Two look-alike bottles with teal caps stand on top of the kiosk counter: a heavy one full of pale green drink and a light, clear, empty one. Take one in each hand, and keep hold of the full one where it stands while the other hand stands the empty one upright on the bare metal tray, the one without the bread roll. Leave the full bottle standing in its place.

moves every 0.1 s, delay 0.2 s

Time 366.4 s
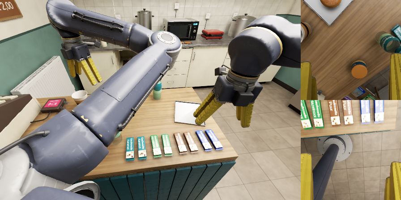C539 R552580318500600500600500493110e625516271 L425574374500600500585500448110e506536354

hold
R496500501501499501500 L504500503500502499500
R489501503503496502500 L509501509501505498500
R480504505506493504500 L516502516501508496500
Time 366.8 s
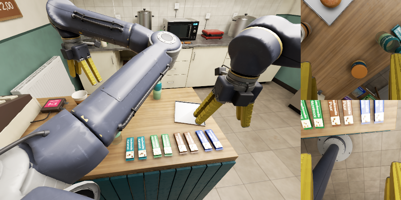C539 R552580318500600500600500493110e625516271 L425574374500600500585500448110e506536354

R473506507509490505500 L521503522502511495500
R468509509511489507500 L526505526502514494500
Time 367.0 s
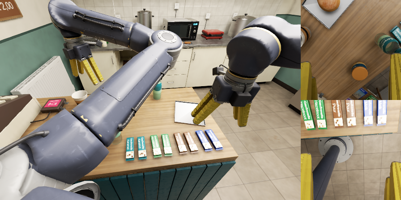C539 R549580319498600503600502496110e625516272 L428574376502600501583499444110e507536354

R465511509512487508500 L529506529503515493500
R464513510512487508500 L530507530503515492500
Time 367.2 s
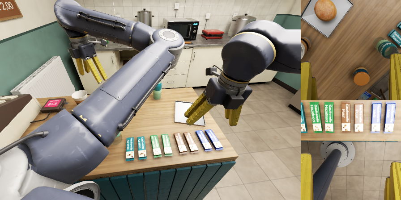C539 R543582320494599509600506504110e624518274 L432575381506600501578496437110e508534353

R464514510512487508500 L530508531503516492500
R464514509512487508500 L529509530503516492500
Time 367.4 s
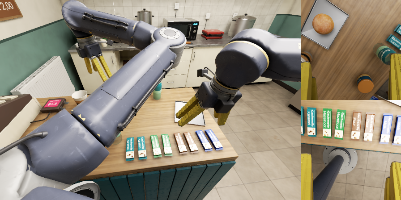C539 R536584322487598517598511514110e623522277 L439576387511599502570494429110e509533352

R465515509512486508500 L529509531503516492500
R464516509513486508500 L529510530503516492500
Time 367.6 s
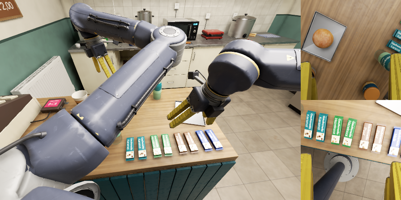C539 R529587324480595523596514524110e622527280 L445578393517599502561491421110e510532351

R465517509513487509500 L529510530503516492500
R465517509512487509500e494537512 L529510530504515492500
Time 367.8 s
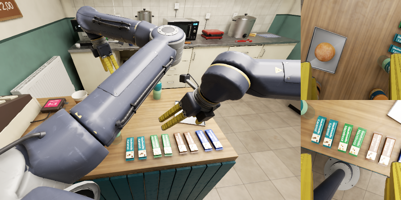C539 R521590326473592529592517535110e620532283 L451580400522597501551489415110e509532351

R466517509512487508500e493538511 L529510530504515492500
R465517509513487508500 L529512530503515492500
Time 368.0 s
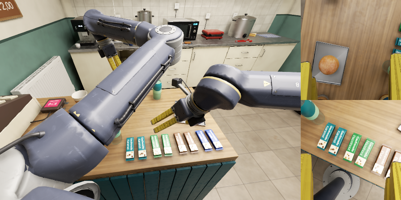C539 R514594328464587534588519544110e619538285 L457582406528596500540488409110e508531352

R465517509513487508500 L529512529503516493500
R466517509512486508500 L528512529503516492500
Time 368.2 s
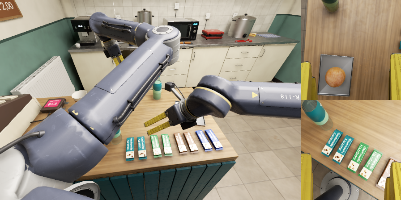C539 R507597330456582537582519554110e617545288 L463584412533594498529488405110e507532353

R466517509512486508500 L528513529504516492500
R466518509512487508500 L528514529504515492500
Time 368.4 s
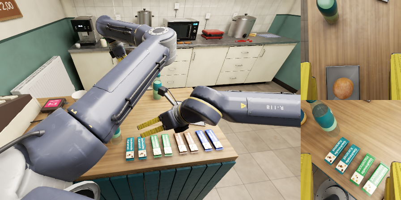C539 R501600331451577539577518561110e615553290 L468586416536593496521488403110e504533355

R466518508513487508500 L529515528503515492500
R467518509513487508500 L529515527503515492500
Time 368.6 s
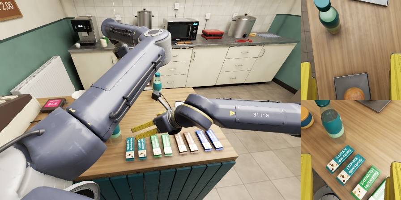C539 R492604333441570540568516572110e613560292 L475589424542591493505490401110e501535357

R467518509512487508500 L529516527503515492500
R468517509511488508500e485524505 L528517524503514493500
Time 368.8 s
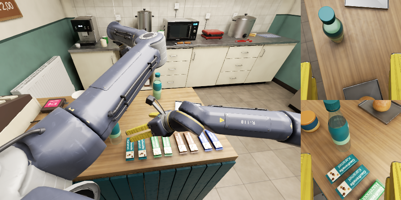C539 R485608335433563540560513579110e610568293 L481592430546588489494491401110e497538360

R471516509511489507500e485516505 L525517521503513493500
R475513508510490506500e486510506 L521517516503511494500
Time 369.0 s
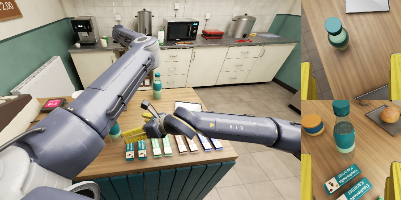C539 R478611337426556538551509585110e607575294 L487595435549586485482493402110e492541363

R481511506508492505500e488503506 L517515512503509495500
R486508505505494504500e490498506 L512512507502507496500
